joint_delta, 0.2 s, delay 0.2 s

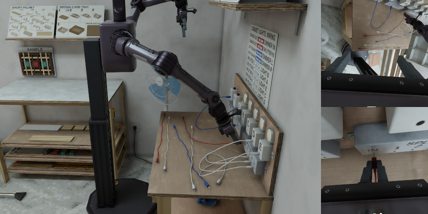R joints 77 47 -121 63 -21 -8 -61, 654 -406 931, 54 -7 -84, -12 -99 0, 11. L joints 160 55 -138 97 -76 58 129, 460 260 1408, 6 -49 -87, -7 -87 49, 110. Torso joints 910. Base. Camera 203 -1640 1622, 4 93 -37, 100 -5 -1

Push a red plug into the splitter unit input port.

R492468507443493529499490 L496497500496503501500500 B500500500
